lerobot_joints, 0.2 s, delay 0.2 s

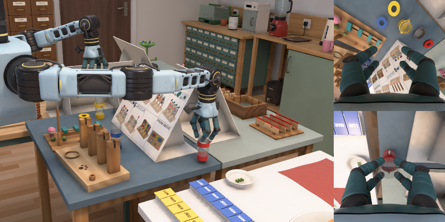R joints 91 40 -99 48 96 -84 -75, 607 -379 108, 1 0 -100, 13 99 0, 18, tips 19 -17 130, 19 17 130, -19 19 131, -19 -20 130. L joints 81 43 -65 104 -92 104 82, 474 149 220, 5 -10 -99, 92 39 1, 49, tips 19 32 131, 19 -33 131, -19 -32 131, -19 33 131. Torso joints 650. Base. Camera -276 -1210 661, 60 71 -36, 77 -64 4
{"right_j1.pos": 90.8, "right_j2.pos": 39.8, "right_j3.pos": -98.5, "right_j4.pos": 47.7, "right_j5.pos": 95.8, "right_j6.pos": -84.0, "right_j7.pos": -74.7, "right_grip.pos": 16, "right_thumb_x.pos": 19.3, "right_thumb_y.pos": -17.0, "right_thumb_z.pos": 129.5, "right_index_x.pos": 18.6, "right_index_y.pos": 17.0, "right_index_z.pos": 130.0, "right_middle_x.pos": -18.6, "right_middle_y.pos": 18.6, "right_middle_z.pos": 130.5, "right_ring_x.pos": -18.6, "right_ring_y.pos": -19.5, "right_ring_z.pos": 130.4, "left_j1.pos": 81.4, "left_j2.pos": 42.6, "left_j3.pos": -64.9, "left_j4.pos": 103.7, "left_j5.pos": -91.5, "left_j6.pos": 103.8, "left_j7.pos": 82.5, "left_grip.pos": 44, "left_thumb_x.pos": 19.0, "left_thumb_y.pos": 32.5, "left_thumb_z.pos": 131.3, "left_index_x.pos": 18.6, "left_index_y.pos": -32.7, "left_index_z.pos": 131.4, "left_middle_x.pos": -18.6, "left_middle_y.pos": -32.3, "left_middle_z.pos": 131.1, "left_ring_x.pos": -18.6, "left_ring_y.pos": 32.5, "left_ring_z.pos": 130.9, "t1.pos": 649.6, "forward.pos": 0.0, "left.pos": 0.0, "turn_left.pos": 0.0}

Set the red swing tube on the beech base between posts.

{"right_j1.pos": 99.0, "right_j2.pos": 59.3, "right_j3.pos": -96.3, "right_j4.pos": 82.7, "right_j5.pos": 94.0, "right_j6.pos": -91.4, "right_j7.pos": -74.3, "right_grip.pos": 3, "right_thumb_x.pos": 18.8, "right_thumb_y.pos": -5.8, "right_thumb_z.pos": 125.2, "right_index_x.pos": 18.6, "right_index_y.pos": -1.8, "right_index_z.pos": 122.1, "right_middle_x.pos": -18.6, "right_middle_y.pos": -2.2, "right_middle_z.pos": 121.6, "right_ring_x.pos": -18.6, "right_ring_y.pos": 0.9, "right_ring_z.pos": 122.1, "left_j1.pos": 81.3, "left_j2.pos": 42.6, "left_j3.pos": -64.9, "left_j4.pos": 103.7, "left_j5.pos": -91.5, "left_j6.pos": 103.8, "left_j7.pos": 82.5, "left_grip.pos": 44, "left_thumb_x.pos": 19.0, "left_thumb_y.pos": 32.3, "left_thumb_z.pos": 131.3, "left_index_x.pos": 18.6, "left_index_y.pos": -33.2, "left_index_z.pos": 131.3, "left_middle_x.pos": -18.6, "left_middle_y.pos": -32.0, "left_middle_z.pos": 131.2, "left_ring_x.pos": -18.6, "left_ring_y.pos": 32.6, "left_ring_z.pos": 130.8, "t1.pos": 649.6, "forward.pos": 0.1, "left.pos": 0.0, "turn_left.pos": 0.0}
